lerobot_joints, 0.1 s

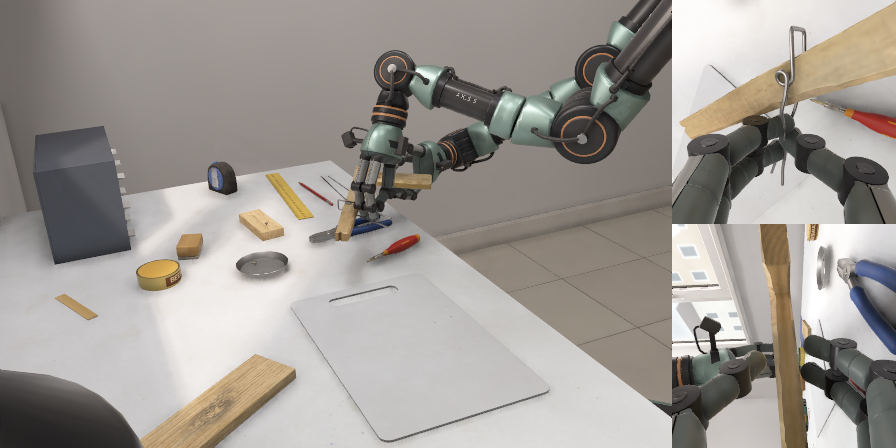R joints 28 -11 35 92 -66 61, 586 98 856, 30 95 1, 1 0 -100, 26, tips 0 -22 146, 12 22 147, -12 20 147. L joints 25 -8 83 -33 -102 71, 561 285 861, 8 42 -90, -22 -88 -43, 0, tips 0 5 145, 12 -1 144, -12 -4 146. Torso joints 733. Camera 149 1296 1302, 39 -83 -39, -91 -41 -6
{"right_j1.pos": 28.4, "right_j2.pos": -10.9, "right_j3.pos": 35.2, "right_j4.pos": 92.5, "right_j5.pos": -65.5, "right_j6.pos": 60.9, "right_grip.pos": 21, "right_thumb_x.pos": 0.0, "right_thumb_y.pos": -22.1, "right_thumb_z.pos": 145.7, "right_index_x.pos": 11.5, "right_index_y.pos": 22.4, "right_index_z.pos": 146.6, "right_middle_x.pos": -11.5, "right_middle_y.pos": 20.2, "right_middle_z.pos": 147.1, "left_j1.pos": 24.8, "left_j2.pos": -7.7, "left_j3.pos": 82.8, "left_j4.pos": -33.1, "left_j5.pos": -101.8, "left_j6.pos": 70.6, "left_grip.pos": 0, "left_thumb_x.pos": 0.0, "left_thumb_y.pos": 5.2, "left_thumb_z.pos": 144.5, "left_index_x.pos": 11.5, "left_index_y.pos": -0.7, "left_index_z.pos": 144.1, "left_middle_x.pos": -11.5, "left_middle_y.pos": -4.2, "left_middle_z.pos": 145.9, "t1.pos": 732.7}

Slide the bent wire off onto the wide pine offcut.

{"right_j1.pos": 28.4, "right_j2.pos": -10.9, "right_j3.pos": 35.2, "right_j4.pos": 92.5, "right_j5.pos": -65.5, "right_j6.pos": 60.9, "right_grip.pos": 13, "right_thumb_x.pos": 0.0, "right_thumb_y.pos": -16.1, "right_thumb_z.pos": 145.7, "right_index_x.pos": 11.5, "right_index_y.pos": 17.4, "right_index_z.pos": 146.6, "right_middle_x.pos": -11.5, "right_middle_y.pos": 14.2, "right_middle_z.pos": 147.1, "left_j1.pos": 24.8, "left_j2.pos": -7.6, "left_j3.pos": 83.0, "left_j4.pos": -32.9, "left_j5.pos": -101.9, "left_j6.pos": 70.6, "left_grip.pos": 0, "left_thumb_x.pos": 0.0, "left_thumb_y.pos": -11.1, "left_thumb_z.pos": 136.0, "left_index_x.pos": 11.5, "left_index_y.pos": 18.2, "left_index_z.pos": 132.1, "left_middle_x.pos": -11.5, "left_middle_y.pos": 5.9, "left_middle_z.pos": 141.7, "t1.pos": 732.7}
